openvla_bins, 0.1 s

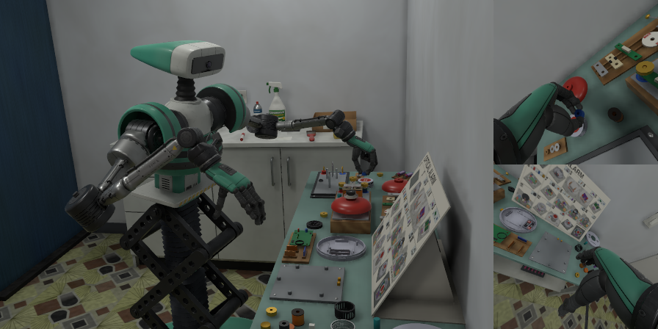R -19 123 1230, 7 96 27, 92 4 -40, 96, tips 15 -12 123, 21 106 124, 4 106 125, -13 107 122, -28 104 102. L 440 24 1888, 7 96 28, -97 0 25, 11, tips 15 -33 124, 24 -59 125, 6 -58 125, -10 -42 56, -22 -42 51. Base. Camera 648, -7 -96 -28

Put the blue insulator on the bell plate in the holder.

128 128 128 128 128 128 255 128 128 128 128 128 128 128 128 128 128 128 128 128 128 128 124 122 142 128 134 130 0 128 128 128 128 128 128 128 128 128 128 128 128 128 128 128 128 128 128
